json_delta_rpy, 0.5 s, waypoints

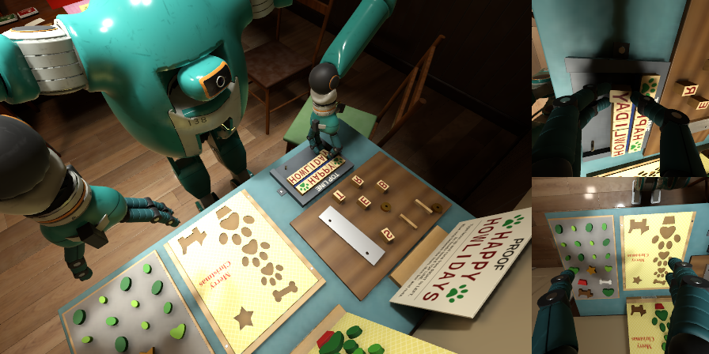R 372 -289 265, 0 0 -100, 0 100 0, 126, tips 0 -75 146, 12 74 147, -12 74 147. L 348 243 41, 25 -1 -97, 97 2 25, 26, tips 0 22 146, 12 -21 147, -12 -21 147. Base. Camera 617 -188 664, -43 32 -85, 63 78 -3

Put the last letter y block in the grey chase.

{"right": {"position": {"x": -0.2, "y": 0.1, "z": 0.1}}, "left": {"position": {"x": 9.8, "y": 0.5, "z": 4.0}, "rotation": {"roll": 0.0, "pitch": -0.7, "yaw": -1.0}, "grip": 0.24, "thumb": {"thumb_x": 0.0, "thumb_y": 2.8, "thumb_z": 0.0}, "index": {"index_x": 0.0, "index_y": -2.5, "index_z": 0.1}, "middle": {"middle_x": 0.0, "middle_y": -2.8, "middle_z": 0.0}}, "base": {"forward": 0.4, "left": 0.4, "turn_left": 0.0}}
